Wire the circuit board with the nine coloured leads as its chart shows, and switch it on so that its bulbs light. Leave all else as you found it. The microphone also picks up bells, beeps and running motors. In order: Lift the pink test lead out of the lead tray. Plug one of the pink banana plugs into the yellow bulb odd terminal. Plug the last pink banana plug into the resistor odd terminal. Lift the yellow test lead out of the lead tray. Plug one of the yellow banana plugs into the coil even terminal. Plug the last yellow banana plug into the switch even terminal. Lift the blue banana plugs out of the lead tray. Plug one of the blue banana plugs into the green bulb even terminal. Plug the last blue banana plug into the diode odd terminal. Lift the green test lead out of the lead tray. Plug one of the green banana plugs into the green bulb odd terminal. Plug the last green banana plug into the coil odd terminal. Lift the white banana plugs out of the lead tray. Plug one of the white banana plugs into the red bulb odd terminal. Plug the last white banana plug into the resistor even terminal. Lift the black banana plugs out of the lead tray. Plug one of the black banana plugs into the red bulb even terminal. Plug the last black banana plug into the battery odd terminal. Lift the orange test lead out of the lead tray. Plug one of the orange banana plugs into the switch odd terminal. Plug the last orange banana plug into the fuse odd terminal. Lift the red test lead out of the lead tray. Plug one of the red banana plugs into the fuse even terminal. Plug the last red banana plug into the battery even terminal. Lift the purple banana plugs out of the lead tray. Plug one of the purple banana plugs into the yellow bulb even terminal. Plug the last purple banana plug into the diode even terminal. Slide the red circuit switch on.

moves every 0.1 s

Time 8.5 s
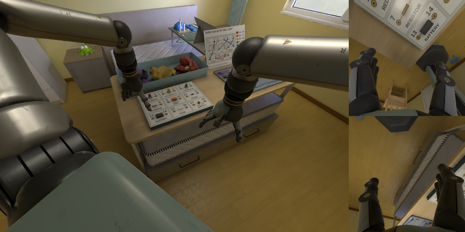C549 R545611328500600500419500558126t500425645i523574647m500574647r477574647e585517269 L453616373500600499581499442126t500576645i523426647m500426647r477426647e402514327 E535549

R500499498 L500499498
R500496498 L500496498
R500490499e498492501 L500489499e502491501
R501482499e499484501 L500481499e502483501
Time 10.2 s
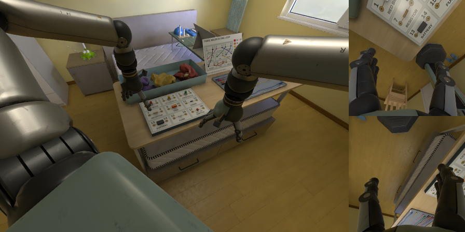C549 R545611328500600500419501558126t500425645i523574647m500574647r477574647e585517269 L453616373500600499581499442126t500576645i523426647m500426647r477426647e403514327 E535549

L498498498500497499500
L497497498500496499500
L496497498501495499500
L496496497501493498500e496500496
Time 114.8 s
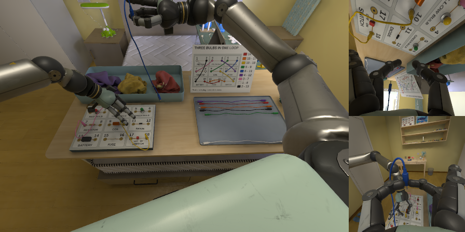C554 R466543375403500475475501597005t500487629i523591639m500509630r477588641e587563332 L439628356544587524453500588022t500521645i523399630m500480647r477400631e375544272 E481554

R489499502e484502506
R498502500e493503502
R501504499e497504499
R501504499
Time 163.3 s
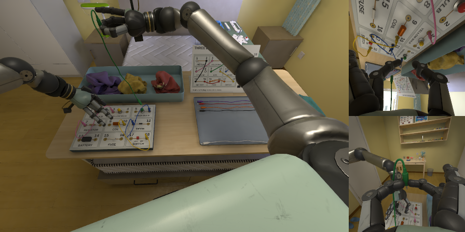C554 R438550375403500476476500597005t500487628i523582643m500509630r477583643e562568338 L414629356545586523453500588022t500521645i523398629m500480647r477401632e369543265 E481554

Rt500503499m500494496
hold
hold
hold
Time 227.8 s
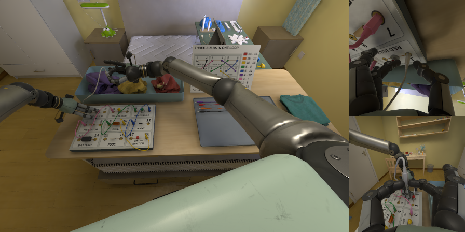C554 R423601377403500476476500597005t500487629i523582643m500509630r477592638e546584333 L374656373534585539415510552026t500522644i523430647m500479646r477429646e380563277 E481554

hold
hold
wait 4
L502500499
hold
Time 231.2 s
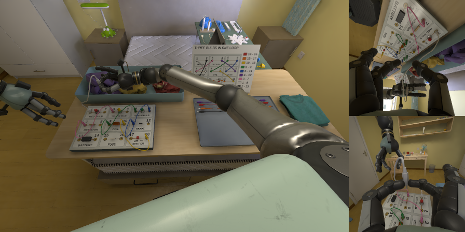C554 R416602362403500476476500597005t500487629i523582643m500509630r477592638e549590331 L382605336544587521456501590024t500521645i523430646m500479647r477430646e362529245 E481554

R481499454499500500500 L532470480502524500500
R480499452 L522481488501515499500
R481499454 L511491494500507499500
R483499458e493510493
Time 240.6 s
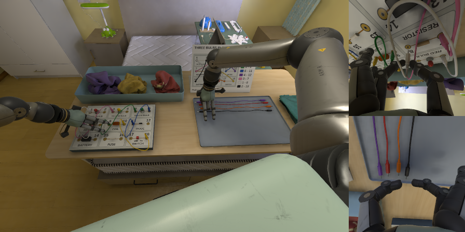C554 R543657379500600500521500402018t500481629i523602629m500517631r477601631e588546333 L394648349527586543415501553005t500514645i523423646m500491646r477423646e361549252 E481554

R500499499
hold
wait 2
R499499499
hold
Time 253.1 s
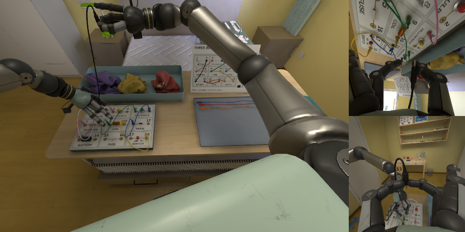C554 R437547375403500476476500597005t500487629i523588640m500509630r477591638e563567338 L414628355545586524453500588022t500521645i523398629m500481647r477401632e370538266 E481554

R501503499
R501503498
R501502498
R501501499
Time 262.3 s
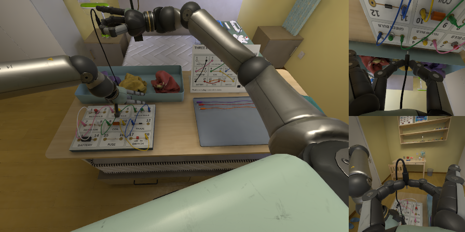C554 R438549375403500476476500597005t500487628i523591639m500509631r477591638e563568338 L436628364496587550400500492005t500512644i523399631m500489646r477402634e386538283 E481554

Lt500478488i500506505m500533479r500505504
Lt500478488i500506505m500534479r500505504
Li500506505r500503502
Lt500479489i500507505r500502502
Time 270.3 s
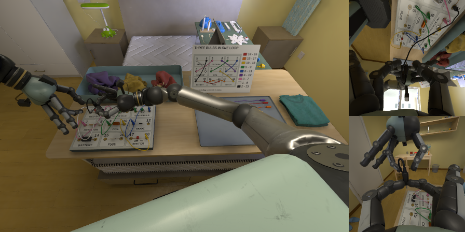C554 R424602333403500475475501597005t500487629i523591639m500509630r477591638e566604322 L412596329549587510479500598023t500522645i523397629m500481647r477397629e365520245 E481554

hold
hold
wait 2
L502500500
R502500500
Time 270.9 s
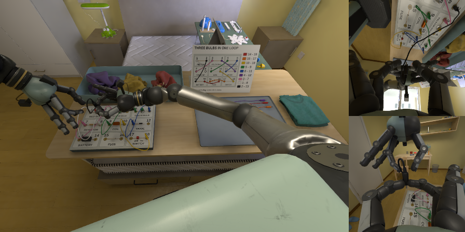C554 R424602333403500475475500597005t500487629i523591639m500509630r477591638e566603322 L412597330549587510479500598023t500522645i523397629m500481647r477397629e365520246 E481554

hold
R501499500
hold
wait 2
L504497498500494500500t500502500m500497500
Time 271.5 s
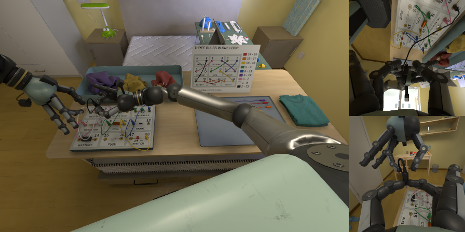C554 R424602333403500475475500597005t500487629i523591639m500509630r477591638e566603322 L412597330549587510479500598023t500522645i523397629m500481647r477397629e365520246 E481554

L508496497500487501500
L512494495500480501500m500498500
L515492494500474501500
Rm500495498 L517493497500473500500
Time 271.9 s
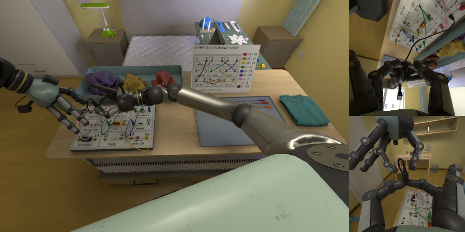C554 R424602333403500475475500597005t500487629i523591639m500509630r477591638e566603322 L416595329545587521458500591027t500523645i523397629m500478647r477397629e362523239 E481554

L519496501501476499500e499500495
L516498504501483499500
L512499504500490499500
L507500502
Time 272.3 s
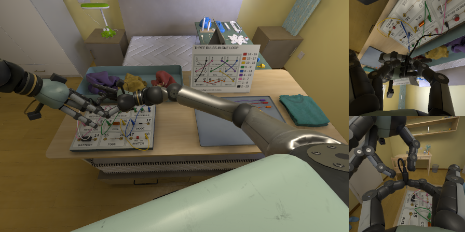C554 R424602333403500475475500597005t500487629i523591639m500509631r477591638e566603322 L422594330536587534431500572028t500524645i523397629m500478647r477397629e361522238 E481554

hold
L501499499
hold
Lt500499500m500502500
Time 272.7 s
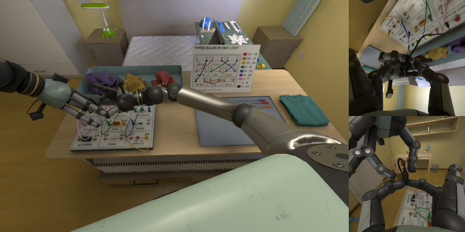C554 R424602333403500475475500597005t500487629i523591639m500509631r477591638e566603322 L423594330536587535431500572028t500524645i523397629m500478647r477397629e362522238 E481554

L503500502t500495500m500505500
L505501504500499501500
L505501504m500505500
L504500502t500495500m500505500
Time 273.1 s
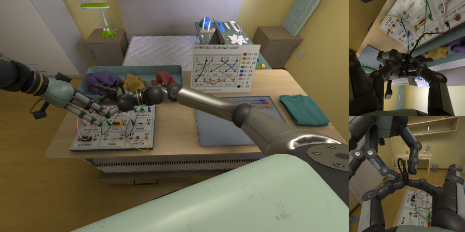C554 R424602333403500475475500597005t500487629i523591639m500509631r477591638e566603322 L424594332536587535430500571020t500520645i523397629m500482647r477397629e362522240 E481554

L503499501m500505500
Lt500496500m500505500
Lt500495500m500505500
Lm500505500
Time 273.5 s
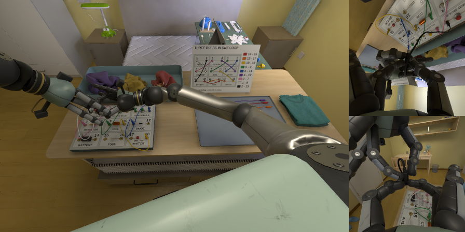C554 R424602333403500475475500597005t500487629i523591639m500509631r477591638e566603322 L425594332535587535430500571010t500516645i523397629m500487647r477397629e363522241 E481554

Lt500495500m500505500
Lt500494497i500501501m500511495r500502502
Lt500487493i500504504m500522488r500505504
Lt500480489i500507506m500531480r500506505
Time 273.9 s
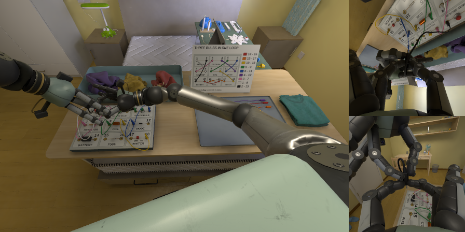C554 R424602333403500475475500597005t500487629i523591639m500509631r477591638e566603322 L425594332535587535430500571006t500513645i523398629m500490647r477398630e363522241 E481554

Lt500486493i500507506m500522488r500506505
Lt500491496i500506505m500515493r500506505
Li500506505r500506505
Li500507505r500507505
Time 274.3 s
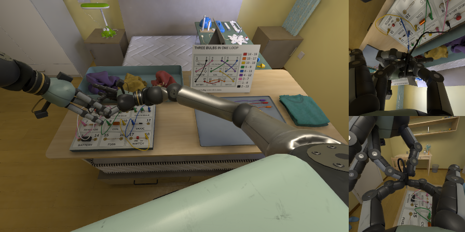C554 R424602333403500475475500597005t500487629i523591639m500509631r477591638e566603322 L425595332535587535430500571005t500513644i523405636m500490646r477405636e363522241 E481554

hold
Rm500496498
Rt500501499m500498499 Li500502501r500503501
Rt500499500m500501500
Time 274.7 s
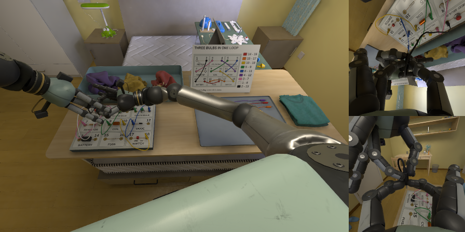C554 R424602333403500475475500597005t500486629i523591639m500509631r477591638e566603322 L425595332535587535430500571005t500513644i523412640m500490646r477413641e363522241 E481554

Li500502501r500504502
Rt500499500m500501500 Li500503502r500506503
Rt500498500m500501500 Li500504502r500507504
Rt500497500m500503500
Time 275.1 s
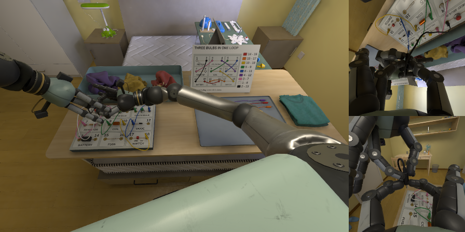C554 R424602333403500475475500597008t500485629i523591639m500511631r477591638e566603322 L425595332535587535430500571005t500513644i523416642m500490646r477419644e363522241 E481554

Rt500494500i500503498m500507500r500503498
Rt500496500i500506495r500506495 Li500503501
Rt500498500i500505496r500505496
Ri500504497r500504497 Li500504502
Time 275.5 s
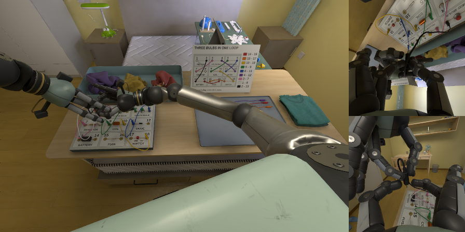C554 R424602333403500475475500597018t500481629i523594637m500517631r477594637e566603322 L425594332535587535430500571005t500513644i523419644m500490646r477421645e363522241 E481554

Ri500505496r500504496
R502499499i500504497
R506500500i500504497m500500499r500504497
R512501502i500504497
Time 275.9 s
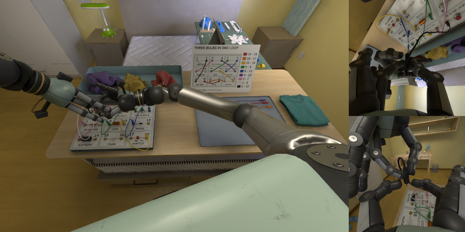C554 R425602333403500475475500597018t500481629i523598634m500517631r477595635e567603322 L425595332535587535430500571005t500513644i523421645m500490646r477421645e363522241 E481554

R522501506502500500500i500504496
R532501509505500499500i500504496r500504497
R538501514514499497500r500504496
R540500518523498495500r500504496 L501500499
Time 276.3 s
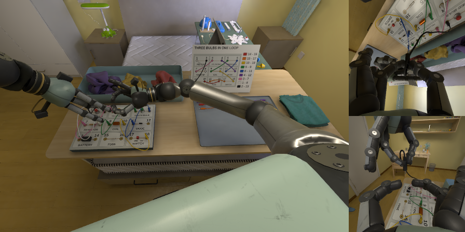C554 R439603339403507476475486596018t500481629i523602630m500517630r477600632e577600322 L425594332535587535430500572005t500513644i523421645m500490646r477421645e362522241 E481554

R540498521530496494500 L494504498501499500500
R541499522534494493500e526457513 L484509497501498500500
R540499523536493492500 L471517495501496500500
R540498524536491491500 L460524494501494499500
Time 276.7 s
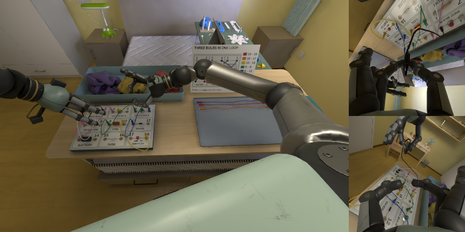C554 R456603349407530477463445575018t500481629i523602629m500517630r477602629e589583326 L415600331534586537427499568005t500513644i523421645m500490646r477421645e360526237 E481554

R540498523535488491500 L455528493501494499500
R540498524534486491500 L454528493502494499500
R540499524532484491500 L453528493502493500500
R541499524532483490500 L451529493502493500500
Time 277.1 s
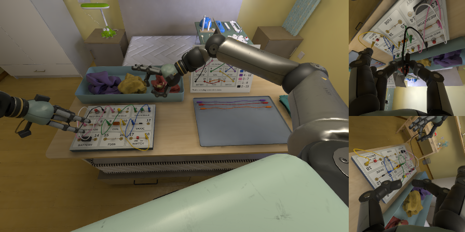C554 R474604360418553478443424531018t500481629i523602629m500517630r477602629e595567328 L395613329532585543421499561005t500513644i523421645m500490646r477421645e356536227 E481554

R541502522531481490500 L451530493502493499500
R540506520530479490500e499467504 L452531492502493499500
R536510516527478490500 L460533494502494500500t500490496i500501500m500517492
R535514514525478490500 L471536495501496500500t500491496m500515493e498518498
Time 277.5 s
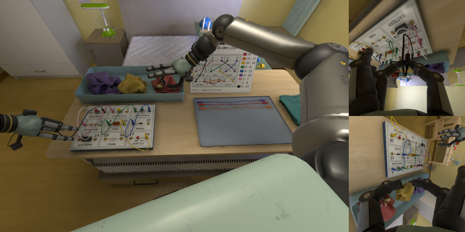C554 R491607368433572482431431479018t500481629i523602629m500517630r477602629e596553329 L376627327529583547416499554005t500513644i523422645m500490646r477421645e354543220 E481554

R536518514524476489500 L485538497501497500500t500488495m500518491e499516504
R538519514524474488500 L495538498t500491496m500515493
R538518514523472488500 L500534499
R538519514521471488500 L501531499t500488495m500518491
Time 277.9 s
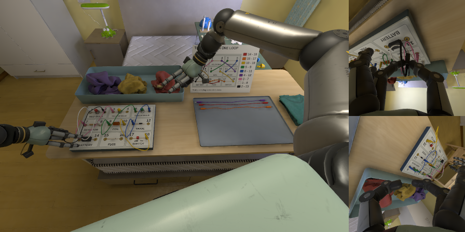C554 R508616375453587487440457433018t500481629i523602629m500517630r477602629e594546330 L373643327529583548415499552005t500513644i523422645m500490646r477421645e354549222 E481554

R537519514519470487500 L501521499t500491496m500515493
R537520513517469486500 L501512499
R537520513516468486500e486487505 L501505499
R537520513514468486500e486482504
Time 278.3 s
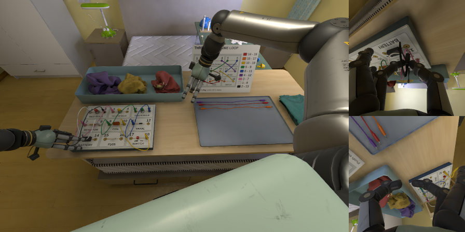C554 R523624380473596492468483407018t500481629i523602629m500517630r477602629e591541331 L373649327528583548415499552005t500513644i523422645m500490646r477421645e354551224 E481554

R534523511511472487500e487488504
R530529509508476489500e488499505
R525537505505481491500e492510505
R520542502504486493500e494518505
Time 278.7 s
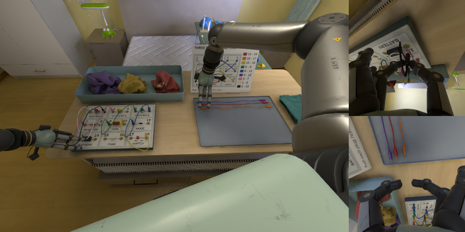C554 R537639385493600497506498400018t500481629i523602629m500517630r477602629e587539333 L373648327528583549415499552005t500513644i523422645m500490646r477421645e354551224 E481554

R518545499503489494500
R516543499502490495500
R511532499502493497500
R508522499501495498500 L500499499
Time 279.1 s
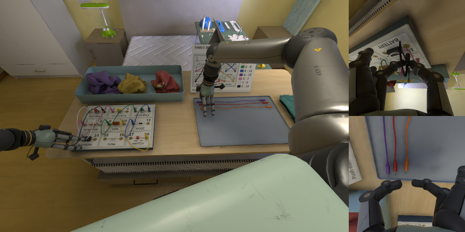C554 R543654385499600499518500402018t500481629i523602629m500517630r477602629e585547334 L373648327528583549415499552005t500513644i523422645m500490646r477421645e354551224 E481554

R505511499
R502503499501499499500
hold
hold
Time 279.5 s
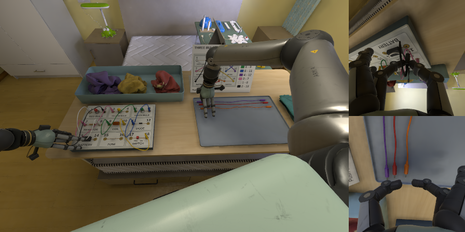C554 R544657385501600500521500402018t500481629i523602629m500517630r477602629e585548334 L373648327528583549415499552005t500513644i523422645m500490646r477421645e354551224 E481554

hold
R500499499
hold
R499499499
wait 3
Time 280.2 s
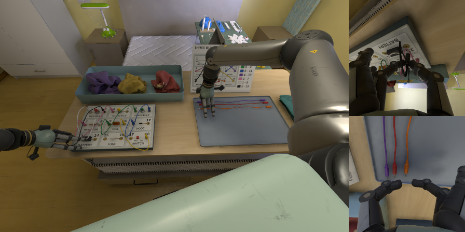C554 R543657385501600500520500402018t500481629i523602629m500517630r477602629e585548334 L373648327528583549415499552005t500513644i523422645m500490646r477421645e354551224 E481554

L503503500496500500500
L504506500492500500500
L504507502494500500500
L503505502
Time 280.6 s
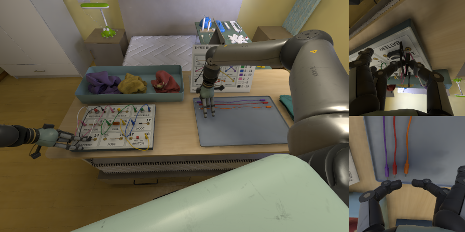C554 R543657385501600500520500402018t500481629i523602629m500517630r477602629e585548334 L374651327529586542415503552005t500513644i523422645m500490646r477421645e355551229 E481554

L503504502
L502503502
L501505500
L500506499
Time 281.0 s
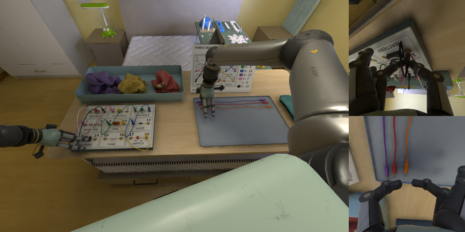C554 R543657385501600500520500402018t500481629i523602629m500517630r477602629e585548334 L375653328529586542415503552005t500513644i523422645m500490646r477421645e355552231 E481554

hold
L501502498t500488495m500518491
Lt500486494m500522489
Lt500484492m500525486
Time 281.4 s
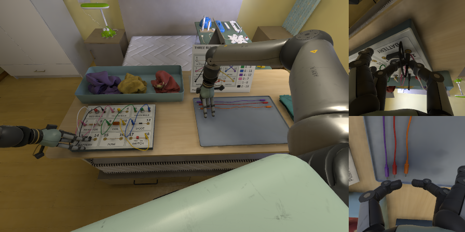C554 R543657385501600500520500402018t500481629i523602629m500517630r477602629e585548335 L375653328528586542415502552005t500513644i523422645m500490646r477421645e355552231 E481554

Lt500481491m500529483
L500504498t500479489m500532480
L500506497
R500499499 L500509497
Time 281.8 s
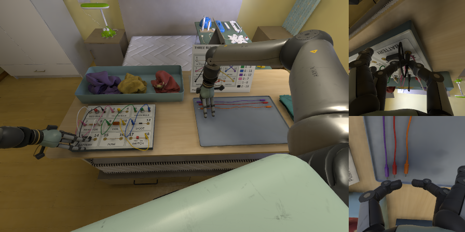C554 R543657385501600500520500402018t500481629i523602629m500517630r477602629e585548335 L375654328529586543415502552004t500512643i523422645m500490646r477421645e355552231 E481554

L500510497
L500511496
L499512496
L499511496
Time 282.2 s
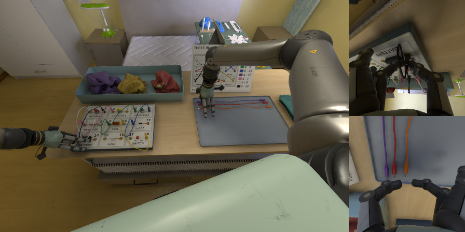C554 R543657385501600500520500402018t500481629i523602629m500517630r477602629e584548335 L374656329529586543415502552004t500512643i523422645m500490646r477421645e355553232 E481554

L499508496
hold
hold
R500504499499502500500 L500507496t500483492i500498499m500529483r500498499
R500509499498503500500 L500505497t500495497i500488494m500513493r500489494
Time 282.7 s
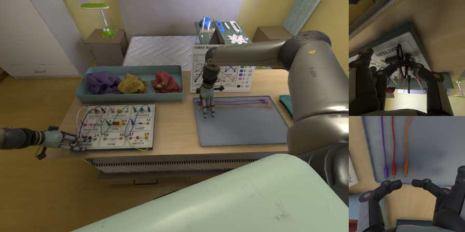C554 R543658385500600500519499402018t500481629i523602629m500517630r477602629e584549335 L374656329529586543415502552004t500512643i523422645m500490646r477421645e355553232 E481554

R500516499497504500500 L500500497t500509501i500483490m500493500r500483489
R500521499497505500500 L500493498t500513502i500480487m500486501
R501520498498504500500 L500482498t500514502i500487491m500484502r500488491
R501514498500503500500 L500470497t500510501i500491493m500489501r500490492
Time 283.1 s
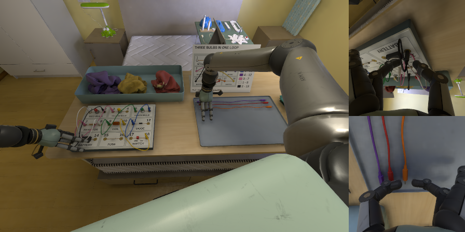C554 R544667384500600495513495401018t500481629i523602629m500517630r477602629e581554335 L375651327529586542415503552028t500524645i523400632m500477647r477403633e355552230 E482554

R501508498 L499462494t500504500m500496500
R501505499500500500500 L498458493i500498498
L498465494m500501500r500499499
R501500499 L499478496
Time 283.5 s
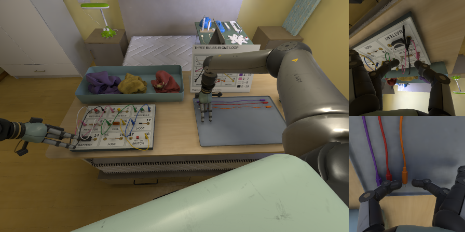C554 R544669384500600495512495401018t500481629i523602629m500517630r477602629e580556336 L373637326528586543415502552033t500526645i523399631m500476646r477397629e354548223 E481554

R501500497 L500490498
R501500494 Li500497497
R501500492
R501501492
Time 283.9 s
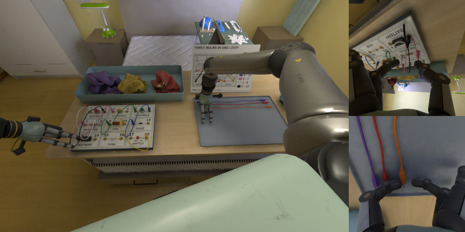C554 R544669382501600495512495401018t500481629i523602629m500517630r477602629e582556335 L373635325528586542415503552032t500526645i523399631m500476647r477398629e354547222 E481554

R501503492 L501499499
R501504493
R501502496
hold
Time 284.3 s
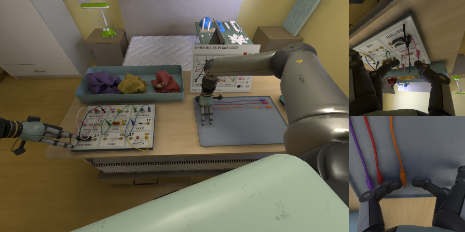C554 R544670380501600495512495401018t500481629i523602629m500517630r477602629e583556335 L373635325528586542415503552032t500526645i523399631m500476647r477398629e354547223 E481554

hold
hold
hold
R502500499
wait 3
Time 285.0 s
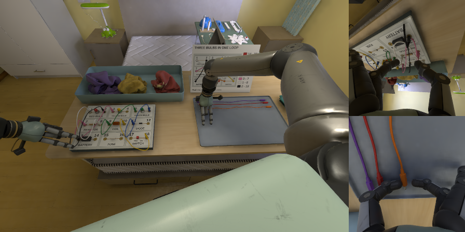C554 R544671380501600495512495401018t500481629i523602629m500517630r477602629e583556335 L373635325528586542415503552032t500526645i523399631m500476647r477398629e354547222 E481554

R499500501500499500500t500503500m500497500 L499492496t500497500i500498498m500503500
R498501503500498500500t500505500m500495500 L499484493500501500500t500496500m500504500
L506477492500503500500t500496500m500504500
Rt500504500m500495500 L517474495500506500500t500495499i500498499m500509498r500501501
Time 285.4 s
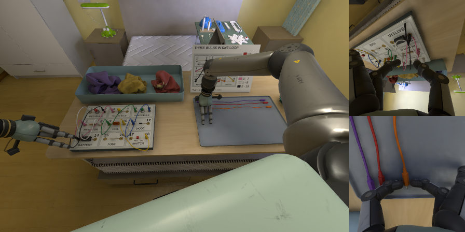C554 R544671381501600495514495401011t500485629i523602629m500513630r477602629e582557335 L374629323529586542416502554026t500523645i523400631m500479647r477398629e354546220 E481554

Rt500503500m500495500 L535475502500510501500t500499500i500497498m500501500r500499500
Rt500503500m500495500 L550478508499514501500t500498500i500498498m500504499r500500501
Rt500500499m500499499 L556484512499515501500t500500501m500497501r500500499e504487533
Rt500501498i500497503m500496497r500497503 L556491513500515501500i500499499r500501500e506487536
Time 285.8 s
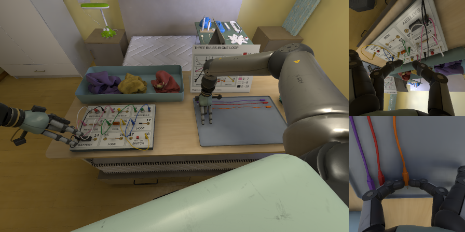C554 R544671381501600495514495401007t500486629i523602629m500511631r477602629e581557336 L392621326535587535427502568020t500521645i523399631m500483646r477398630e355543227 E481554

Rt500502498i500494505r500494505 L556501512501515501500r500499499
Ri500494505m500495498r500494505 L556510511501515500500
Rt500503499i500494505r500494505 L553514510501514500500
Ri500494505r500494505 L548515509501513500500
